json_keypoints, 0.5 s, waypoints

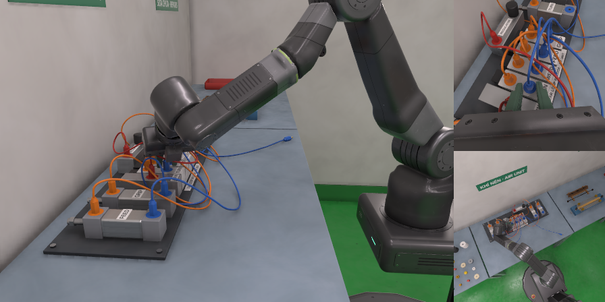R 670 78 879, 27 -59 -76, -91 -42 0, 24. Base. Camera 457 857 1194, 9 -93 -34, -100 -9 -1
{"arm": {"points": [637.5, 148.6, 969.5, 690.5, 86.9, 878.6, 650.4, 68.3, 878.6]}, "base": [0.0, 0.0, 0.000]}

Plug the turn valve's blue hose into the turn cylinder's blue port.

{"arm": {"points": [632.1, 149.5, 1116.6, 667.4, 105.3, 1008.5, 634.4, 77.5, 1018.1]}, "base": [0.0, -0.2, 0.000]}
